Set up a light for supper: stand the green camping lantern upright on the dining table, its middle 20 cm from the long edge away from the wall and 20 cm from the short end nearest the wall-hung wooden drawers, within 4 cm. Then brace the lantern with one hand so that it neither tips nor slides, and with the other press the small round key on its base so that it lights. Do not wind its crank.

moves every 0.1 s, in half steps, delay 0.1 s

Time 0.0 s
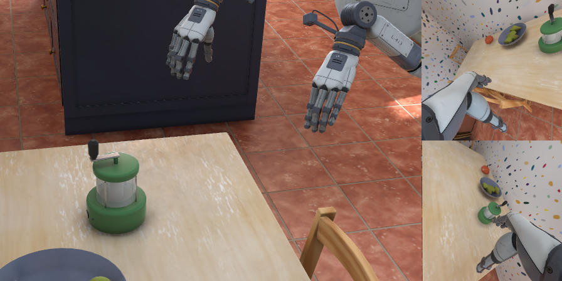C531 R506678635500600500449499414096t515488623i521606624m504606625r487607622l472604602e552629715 L575679582501600500550499587096t515512623i521394624m504394625r487393622l472396602e647663606

hold
Rt500499499i500502499
Rt500492497i500509496m500505498r500503499
Rt498485492i500516491m500513492r500510495l499505497
Rt499481487i500521485m500518487r500513491l499511492
Rt500484487i500514489m500517487r500519485l498517485
Rt500491492i500510490m500512491l499513488
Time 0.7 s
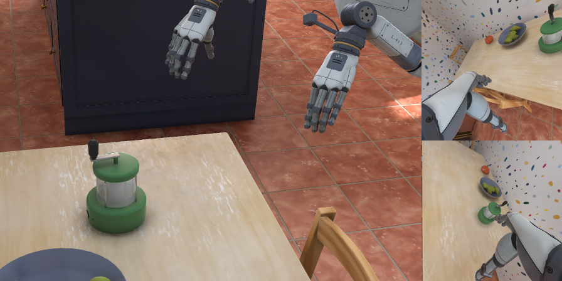C531 R506678635500600500449499414096t514474616i521620618m504618618r487615617l471610599e552629715 L575679582501600500550499587096t515512623i521394624m504394625r487393622l472396602e647663606

Rt501495496i500506494m500506495r500509493
Rt501498498r500504497l499505495
Rl499503496
Lt507496501i500497499m500499500
Lt537474501i501491496m500491499r500496499
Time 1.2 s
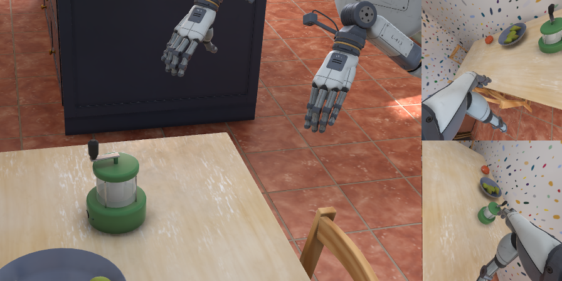C531 R506678635500600500449499414096t515464607i521630607m504630608r487631605l470623586e552629715 L575679582501600500550499587096t515512623i521394624m504394625r487393622l472396602e647663606

Lt557443487i503475486m500478495r499487495l497496497
Lt549419467i505470479m500462483r497472485l494491493
Lt509413453i504473478m500465479r496470480l490484486
Lt485440465r496480484l491484485
Li501495495r498491492l495492492
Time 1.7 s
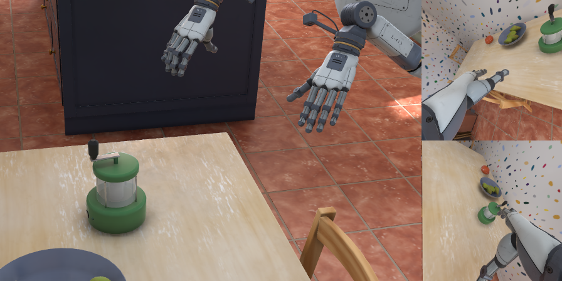C531 R506678635500600500449499414096t515464607i521630607m504630608r487631604l470623586e552629715 L575679582501600500550499587042t576415584i526363604m504352607r484362604l465385595e647663606

Lt488491497i499500500m501500500l498498497
Lt495506506i493523517m500522515r500511509l499501501
Lt492521511i490557526m500576517r502554521l502523513
Lt482534510i494578518m501600481r506592497l510562506
Lt468541500i499564504m502576454r507584457l515575477
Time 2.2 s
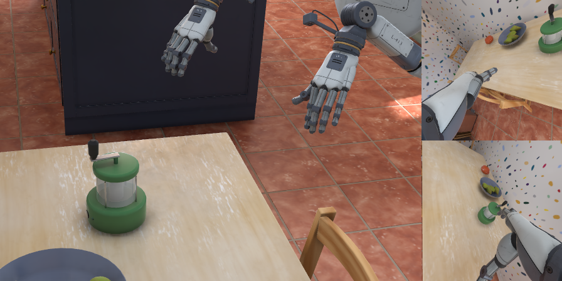C531 R506678635500600500449499414096t515464607i521630607m504630608r487631604l470623586e552629715 L575679582501600500550499587000t558413586i517401626m504403624r484394619l463397601e647663606

Lt466542497i501534497m502530457r504544448l511550456
Lt467544494i500513497
Lt470542491i499508498m500501495l503501485
Rt500501500i500498501m500499501r500499501l500500499 Lt473541491i499507498r500500497l501500496
R497500497496504499500t500505505i500495505m500495505r500495505l502495505 L496500501500502502500t473542490
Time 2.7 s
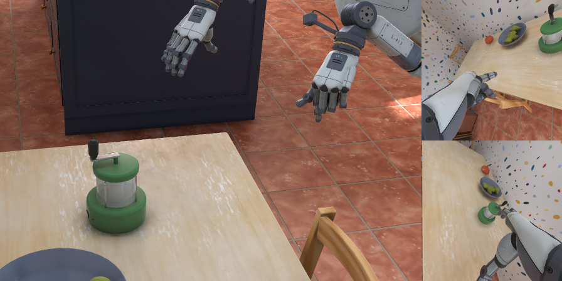C531 R506678635500600500449499414096t515464607i521630607m504630608r487631604l470623586e552629715 L575679582501600500550499587000t550413592i516443627m506456575r490460567l478462561e647663606

R491498490491512498500 L492500502501504504500t487543485i498506498
R485496483485518498500i500495504m500495504r500494505 L489500505502506508500t490530495i498502499
R480494478481522497500t500503503i500495504m500495504r500495504 L485498506505506511500t495512500i497497501
R479496474479526497500t500503502i500496503 L483498506505508511500i496491502
R479496474479528497500t500503502r500498501 L482500509503508512500t495511501
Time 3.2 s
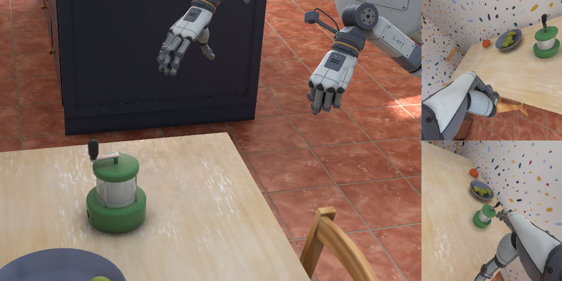C531 R502677630501599485435489425096t515470613i521622614m504622616r487623612l472615594e555636711 L571679583493600503555501584000t531445582i519463620m506456575r490460566l478462560e648663606

R479494474476528496500t500502501i500497502m500498501 L482500509503508512500i495488503
R480494476476526496500t500509505i500494503m500496501 L481498507503510512500i495487503
R480496476477526498500t500501500i500500499m500500499 L481498507503510512500t498505499i496493501
R479496474477528498500 L481500507505508511500t498502499i497499500e511498485
R479496474479528497500m500502499 L483500506505508511500t498501499i498501500e511498477
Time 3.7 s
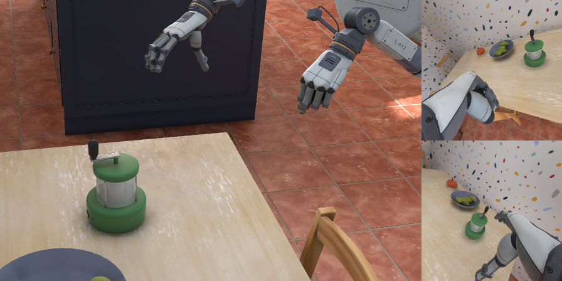C531 R496675623498594465419478445096t515475616i521618616m504620616r487622612l472615594e560644705 L566678585484599506561505579000t526457582i517448624m506456575r490460566l478462560e650663606

R479496474478528495500t500498499i500501500m500501500 L483500506503508512500t498499499e511498477
R481496474478526495500 L481500507503508512500t497499499e511498485
R481496474477526498500 L481498507503510514500
R479496474477528498500e527530450 L483498504505508511500
R479496474479528497500e519524454 L483500506505508511500
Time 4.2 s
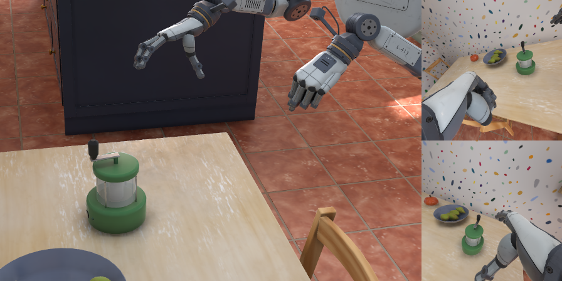C531 R490674614489583446407473477096t515473614i521620615m504622616r487622612l472615594e569656689 L560678587473596512566509574000t522457581i517449624m506456575r490460566l478462560e652662601

R479496474479526497500e516520457 L479500507503508512500
R481496474476526496500e517518454 L481500507503508512500
R481496474476528496500e518518450 L481498507503510514500t499499500
R481496474479528497500e519516446 L483498506503510514500
R481498474479528497500e518514442 L481500505503508512500
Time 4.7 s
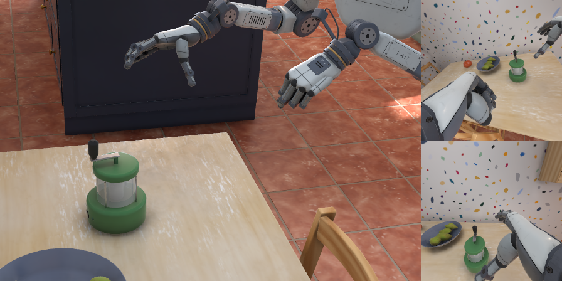C531 R485672607478572434403475504096t515473614i521620615m504622616r487622612l472615594e572660679 L555678589464592517571514569000t521456581i517449624m506456575r490460566l478462560e653662600

R481498474479528497500e520510439 L481502505505508511500
R481496474479526497500e519508435 L481500507505508511500
R484496475479524497500e519504435 L481500507503508512500
R490498484487516497500e504502468 L487500505502506508500
Re485500514 L495500503501504504500
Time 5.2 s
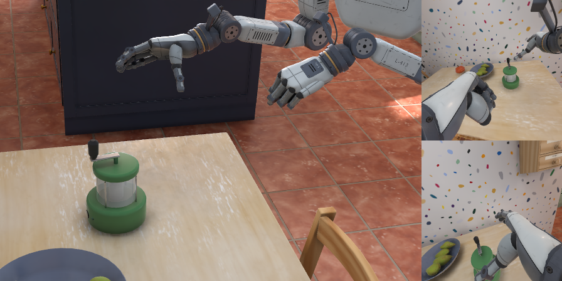C531 R479671600464559428407481532096t515473614i521620615m504622616r487622612l472615594e577663662 L549678591457587523574520564000t521456581i517449624m506456575r490460566l478462560e654661598

Re472498544
Re466496552 L500500500
R502502500e463494550
Re459490549
Re456486548
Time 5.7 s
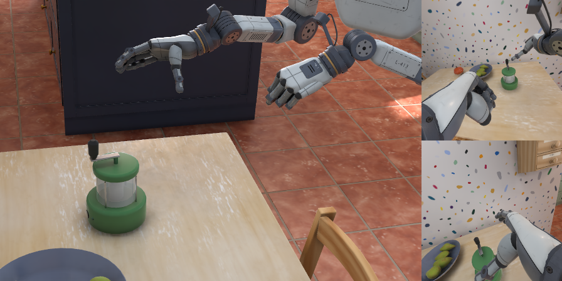C531 R479671599463559428407482533096t515473614i521620615m504622616r487622612l472615594e570662671 L549678591456587524575520563000t521456581i517449624m506456575r490460566l478462560e654661598

Re453482545
Re451480543
R500500498498500499500e451478537
R490498486489512499500e479498491 L493500504501502504500
R481498474479526497500e512520441 L485500506502506510500
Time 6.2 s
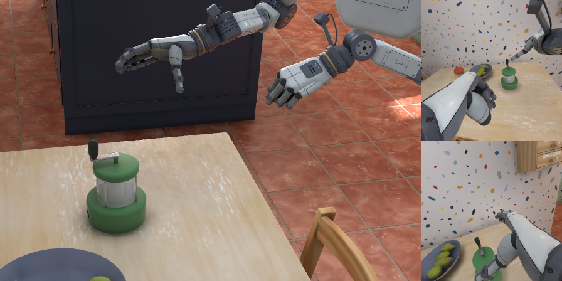C531 R479671599462558428408482535096t515473614i521620615m504622616r487622612l472615594e557657683 L549678591456586524575521563000t521456581i517449624m506456575r490460566l478462560e654661598

R482498468474528496500e517524428 L481500505505508511500
R482498469476528496500e505516437 L481500505505510511500
R483496473481524497500e494506450 L483498506502508510500
R486496477483520496500e488502460 L487500505502506510500
R492498484487514497500e487500472 L490500502502504508500
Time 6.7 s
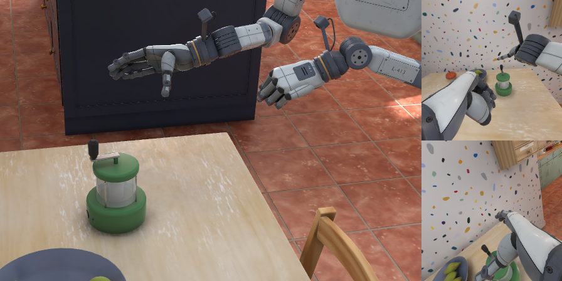C531 R473670591446544429419495559096t515473614i521620615m504622616r487622612l472615594e558661667 L544677593450581530577526558000t521456581i517449624m506456575r490460566l478462560e653661595

R493498489491512498500e489500482 L492500502501504506500
R497500495496506499500
hold
R500500500
hold
hold
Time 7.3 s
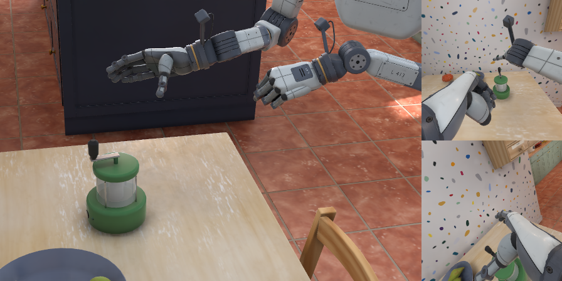C531 R472669589441541430423500564096t515473614i521620615m504622616r487622612l472615594e556661663 L542677593447579532577528557000t521456581i517449624m506456575r490460566l478462560e653660594

hold
R500502500 L500502500
R500508500e500508500 L500510500e500508500
R500518500e500518500 L500520500e500518500
R500530500e500530500 L500528500e500530500
R500538500e500538500 L500536500e498538500
R502546500e502542500 L500544500e500542500
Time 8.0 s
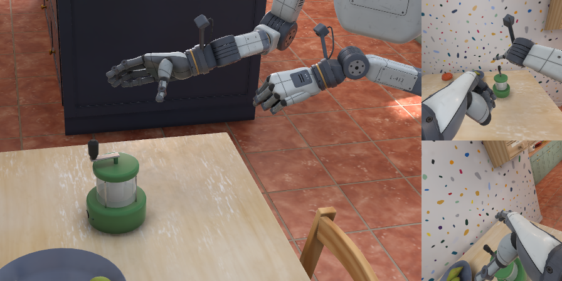C531 R472673589441541430423500564096t515473614i521620615m504622616r487622612l472615594e556665663 L542682593448579532577528557000t521456581i517449624m506456575r490460566l478462560e653664594

R502554500e504542499 L500552500e500542502
R500548498e502540500 L500548500e500540502
R500540500e500540498 L500542500e500540500
R500538500e500540500 L500540500e500540500
R500540500e500540500 L500540500e500540500
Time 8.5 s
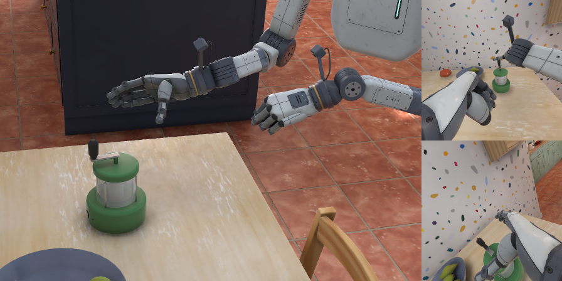C531 R472687589441541430423500564096t515473614i521620615m504622616r487622612l472615594e557679663 L542696593448579532577528557000t521456581i517449624m506456575r490460566l478462560e653678595

R500538500e498540500 L500538500e498540500
R500540500e500542500 L500540500e498542500
R500540500e500540500 L500540500e500540500
R500540500e500540500 L500540500e500540498
R500540500e500540500 L500540500e500540498
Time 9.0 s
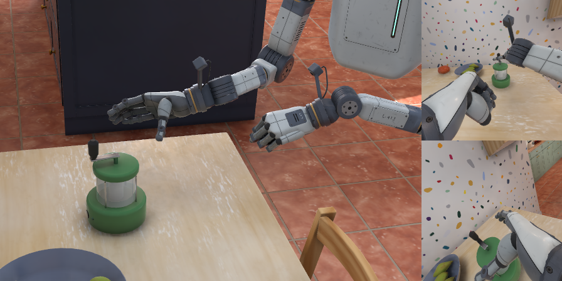C531 R472697589441541430423500564096t515473614i521620615m504622616r487622612l472615594e557688663 L542706593447579532577528557000t521456581i517449624m506456575r490460566l478462560e653687595

R500538500e500540500 L500538500e498540500
R500540500e500540500 L500540500e498540500
R500538500e500540500 L500538500e500540500
R500542500e500540500 L500542500e500540500
R500540500e500540500 L500540500e500540500
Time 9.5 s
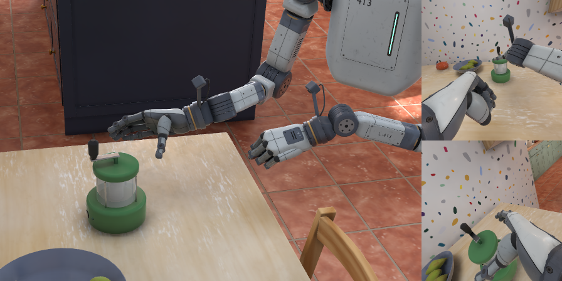C531 R472708589441541430423500564096t515473614i521620615m504622616r487622612l472615594e557699663 L542717593448579532577528557000t521456581i517449624m506456575r490460566l478462560e653698595

R500540500e500540500 L500540500e500540500
R500538500e500540500 L500538500e500540500
R500538500e500540500 L500538500e500540500
R500538500e498540500 L500538500e498540499
R500532500e498540500 L500532500e498540499
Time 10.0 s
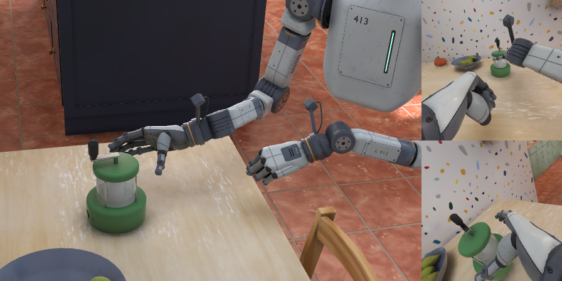C531 R472720589441541430423500564096t515473614i521620615m504622616r487622612l472615594e557710663 L542728593448579532577528557000t521456581i517449624m506456575r490460566l478462560e653709595

R500522500e498532499 L500522500e498532499
R500510500e498516500 L500510500e498516499
R500504500
hold
hold
hold
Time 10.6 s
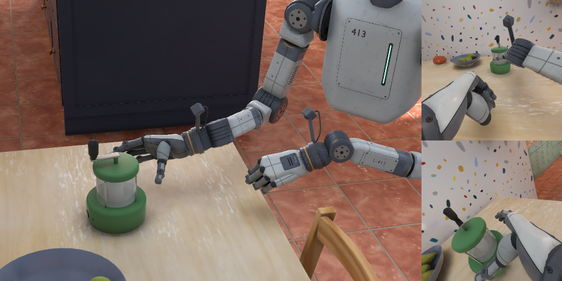C531 R472724589441541430423500564096t515473614i521620615m504622616r487622612l472615594e556717663 L542733593447579532577528557000t521456581i517449624m506456575r490460566l478462560e653716594

hold
R490510492t500503502i500499501m500499501r500497502l499500500
R481516482t500514506i500493503m500496501
R474516471t500506503i500497502m500498501
R471514468t501516506i500492504m500495502
R474508469t500498499i500501500m500501500l500502498
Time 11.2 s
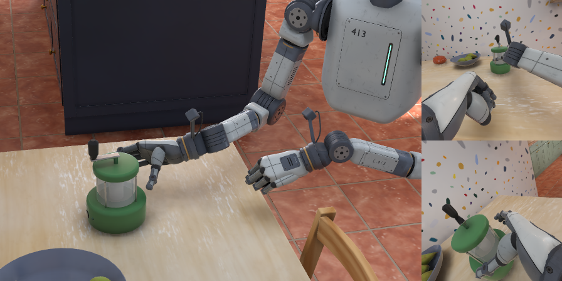C531 R468727586441541430423500564096t515482618i521616617m504619617r487619614l472614595e554716659 L542733593448579532577528557000t521456581i517449624m506456575r490460566l478462560e653716594

R479504474t500510503i500494502m500497501
R485502481t500489495i500504498m500501500
R489502488t500490496
hold
hold
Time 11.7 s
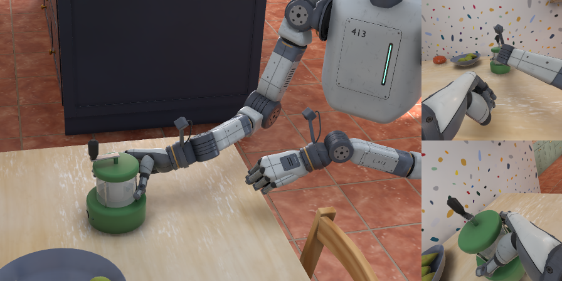C531 R463728579441541430423500564096t515480618i521616617m504618618r487619614l472613596e550714651 L542733593448579532577528557000t521456581i517449624m506456575r490460566l478462560e653716594

R500500500
hold
Rt500502502i500496504m500495504r500495504l500491506
Rt500512507i500490507m500489507r500489507l500483511
Ri500487507m500489507r500489507
Ri500483505m500488504r500488504l499499501
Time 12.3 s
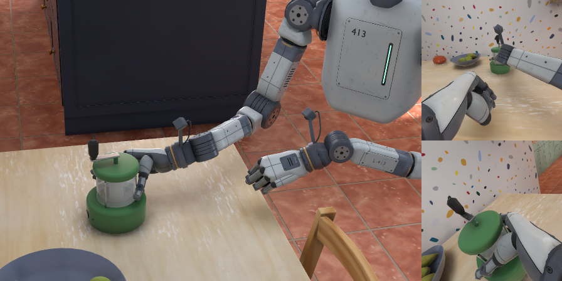C531 R462728580441541430424500565096t515482621i521611622m504611623r488611619l473603603e550714651 L542733594448579532577528557000t521456581i517449624m506456575r490460566l478462560e653716594

Rt500505501i500487502m500488501r500488501
Rt500502501i500489501m500488500r500488500
Ri500495500m500488500r500488500
Rt500498499i500495500m500495500r500494500
Rt500501500i500499500m500500501r500495500
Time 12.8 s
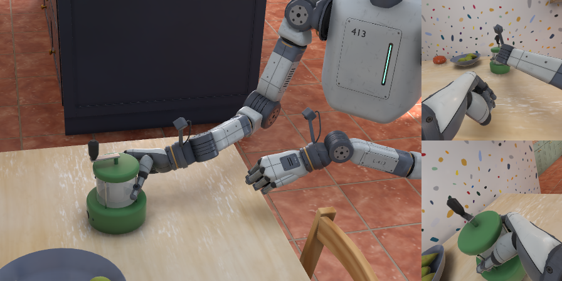C531 R462728579441541430423500564092t515486622i521593625m504593625r488593621l473605602e550714651 L542733593448579532577528557000t521456581i517449624m506456575r490460566l478462560e653716594

Rt500519504i500492501m500497500r500498500
Rt501536505i500483501m500491500r500495500l499498501
Rt502548501i499475500m500486499r500492500l499497502
Rt502544500i499474499m500485498
Ri499473499r500491501
Rl500496502
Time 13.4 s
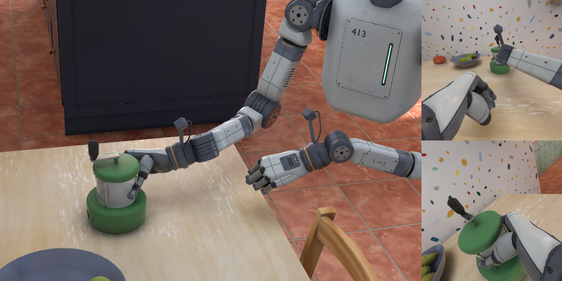C531 R463728579441541430423499564083t515495625i521593626m504593625r487593621l472605602e550714651 L542733593447579532577528557000t521456581i517449624m506456575r490460566l478462560e653716594

hold
hold
R500484498t501541500l499498501 L496500501
R500468500 L492502502
R502446508498492500500e487498524 L489502505500502502500
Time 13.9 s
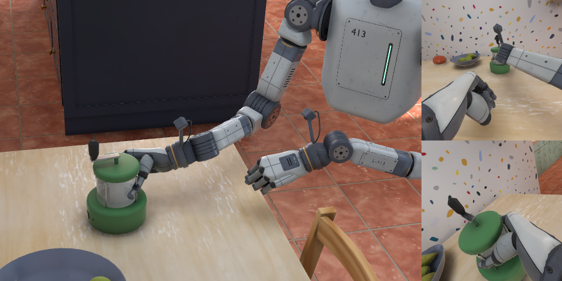C531 R463727579442542431423500564083t513495624i520593626m503593625r486593622l472605602e550714651 L541733594448579532577528557000t521456581i517449624m506456575r490460566l478462560e652716594

R508434516496482501500e481496548 L489502505
R515450527498474500500e481496571 L489502505500502502500
R518472532499466502500e481490589 L487502505500502502500
R521486534499462502500e477480597 L487502505501502504500
R521490534498462500500e473468598 L489504505
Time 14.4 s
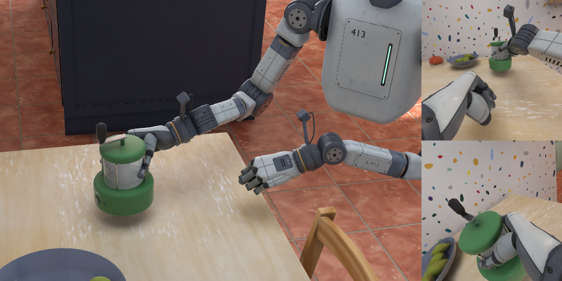C531 R467718586462541417409500542083t513495624i520593626m503593625r486593622l472605602e545712671 L538734595447577534578529555000t521456581i517449624m506456575r490460566l478462560e649716594

R523492533500464500500e470456594 L489504505
R520492532500464500500e468444586 L487502505500500502500
R520494532498462500500e465436581 L487502505501502504500
R520494532498462500500e463428573 L489504505
R520494532500464500500e460420562 L489502505500502502500
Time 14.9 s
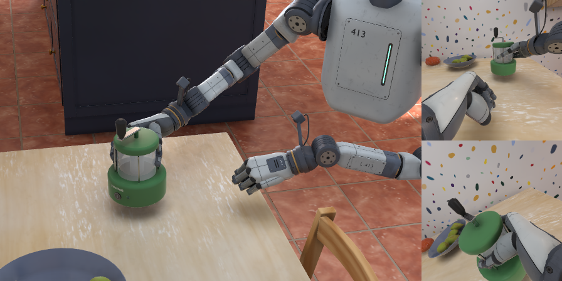C531 R473718593490541409401500511083t513495624i519593626m503593625r486593622l472605602e538701691 L534735596446576535578530555000t521456581i517449624m506456575r490460566l478462560e647716595

R518492532500464500500e461414549 L487502505500502502500
R520494530498464500500e461416534 L489504505500502502500
R518494531498464500500 L489504505500502502500
R522494530500462500500 L487502505
R519492528500462500500 L487502505501500504500
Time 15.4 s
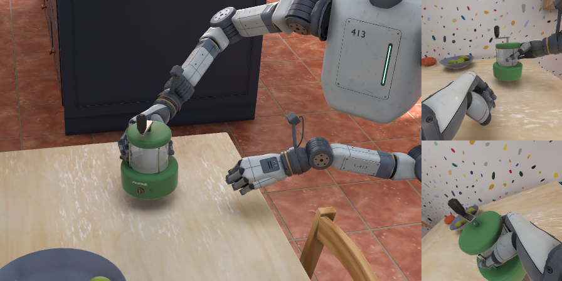C531 R480718602521541411403500477083t513495624i519593626m503593625r486593622l472605602e528678703 L531736598445575537578531554000t521456581i517449624m506456575r490460566l478462560e644715594

R519494528500462498500 L489502505
R520494530500464498500t504540500m502485499r502492500l498499501 L489504505500502502500
R519494528498464500500 L487502505500502502500
R519496528498462500500e481486482 L489502505500502502500
R521500528500462498500i501473499l499496502 L489502505500502502500
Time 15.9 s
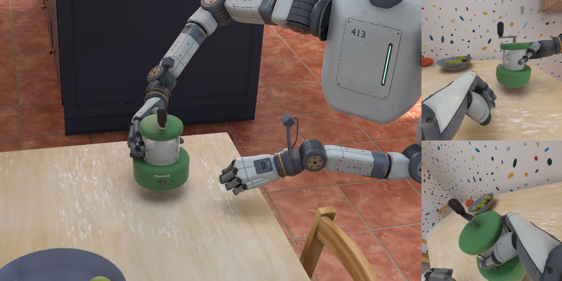C531 R487718611554541426419500441083t513495624i520593626m503594626r487593622l471605602e520664701 L526737599444573538578533553000t521456581i517449624m506456575r490460566l478462560e640715595

R521502526500464498500 L489504505500502502500
R521504526498464500500e478502470 L487502505501502504500
R519506526498462500500r501492500l499499501e487524474 L487502505
R521508526500462500500 L487502505500500502500
R522506523500462498500 L489504505500502502500
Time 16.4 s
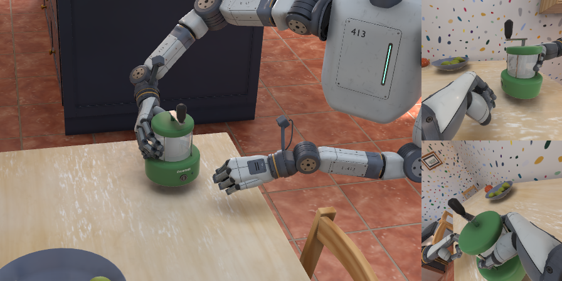C531 R493720618574541447442500419083t514495624i520593626m503593626r487593622l471605602e516665695 L523738600443572539578534552000t521456581i517449624m506456575r490460566l478462560e638714594

R521506519500466498500l499496502 L490504502500502502500
R516504515498474500500 L490502502
R511498512498482500500 L493500504500500502500
R506498509500488500500t504540501r501491500l499499501 L497500503
R503496503500494500500
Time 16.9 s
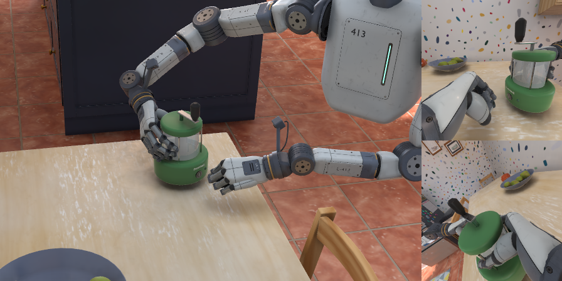C531 R498723624585541467464500407083t514495624i520593626m503593626r487593622l472604602e516674690 L520738601442571540578535551000t521456581i517449624m506456575r490460566l478462560e635714594

L500500500
Rt504540501l499496502
hold
hold
Rl499499500
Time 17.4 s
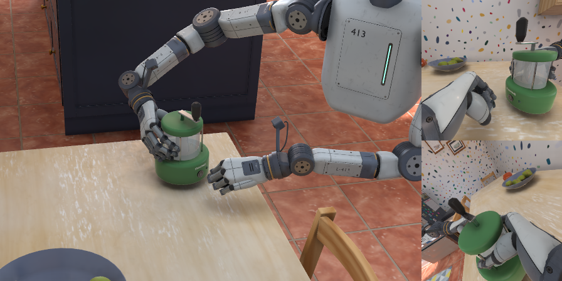C531 R498723624586541468465500406083t514494624i520593626m503593626r487592622l472603603e516675689 L520739601442571540578535551000t521456581i517449624m506456575r490460566l478462560e635714595

R500500500
R500508500
R500514500
R500514500
R498514500
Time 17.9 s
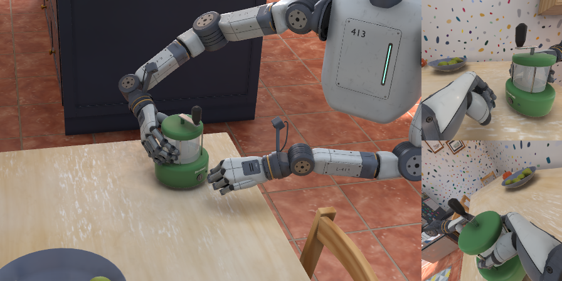C531 R498726624586541468465500406083t514494624i520593626m503593626r487592622l472604602e516677688 L520739601442571540578535551000t521456581i517449624m506456575r490460566l478462560e635714595

R500512500
R500512500t502540501l498499501
R500514502
hold
R500512500
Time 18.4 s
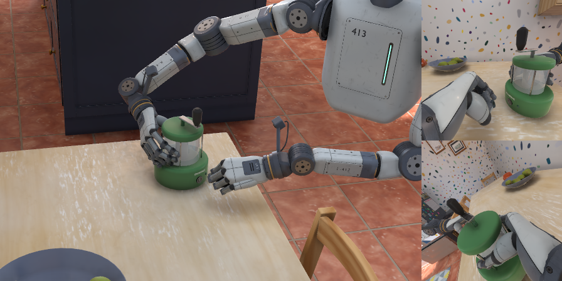C531 R498728624585540467465498406084t516494624i522592626m505593626r488592621l472605602e516680686 L520738601442571540578535551000t521456581i517449624m506456575r490460566l478462560e635713595

hold
hold
R502514500t500520503i499487501m500493500r500496500l500499501 L499506502500502500500
R502512501t499500500i500499500m500499500r499500500l501500500 L498514507
R502510501t500498500i500502500m500502500r500502500l500502499 L497522511
Rt500497500i500504500m500504500r500505500l499505496 L495524514502502500500
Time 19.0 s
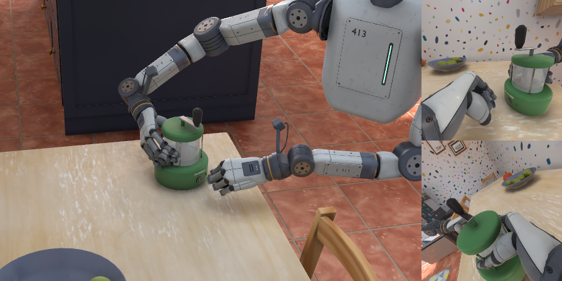C531 R498728624585540467465498406088t517490624i522593626m505593626r489592621l473605602e516680686 L520741602442571540579535551000t521456581i517449624m506456575r490460566l478462560e634714595

R502506501504498499500t500495498i500513498m500514499r499513500l498512491 L497522513e494496491
Rt499489493i499518495m499519496r498519497l498514488 L498518509500502500500
R502502501t498489493i499513495m499514496r498520495l499509492 L500514506
Rt499497498r498517494l500501499 L498510507
Rt502502502m500501499r499507497l501496504
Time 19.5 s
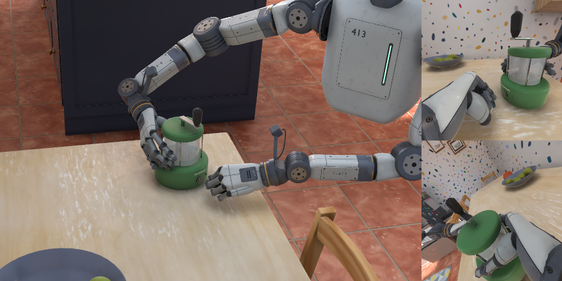C531 R498728624586541469466500406096t515478617i521611621m504612622r488614618l471617592e516679686 L520746605443571542579535550000t521456581i517449624m506456575r490460566l478462560e633713594

Rt500504503r500498501l500495504
R500500500t501502501r500494502l500495504
Rt499501500
Rt499504502i500496503m500494503r500491504l500495504
Rt499511505i500490505m500488504r500488504l500490507
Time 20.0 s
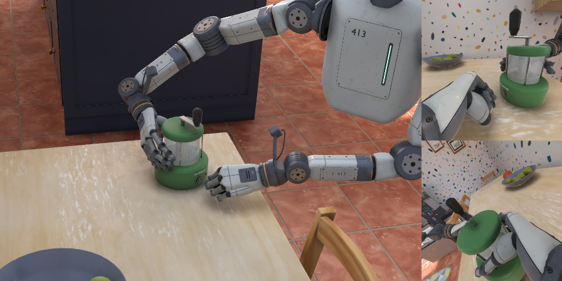C531 R498728624586541469466500406096t516482620i521612621m504613622r487614618l472611598e516679686 L519746606443571542579535550000t521456581i517449624m506456575r490460566l478462560e633713595

Rt499511504i500487504m500488503r500488503l500490506
Rt500512502i500487502m500490501r500489501l500499501
Rt500498499i500488500m500488500r500486501
Rt500503501i500499501m500499500r499493500
Rt500503501i500501501
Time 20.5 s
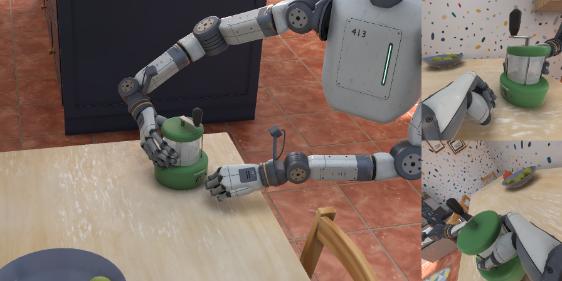C531 R498728624586541468466499406088t515492623i521594625m504596625r489600621l472606601e516679686 L519746606443571542579535550000t521456581i517449624m506456575r490460566l478462560e633713595

Rt500512503i500495500m500496499r499495500l500499501
Rt500514503i500490500m500494500r499491501
Rt500513503m500494500r499491501l500497502
Rt500515502
Rt500516503i499492500r499498500
Rt500517503i499491500 Le500494482
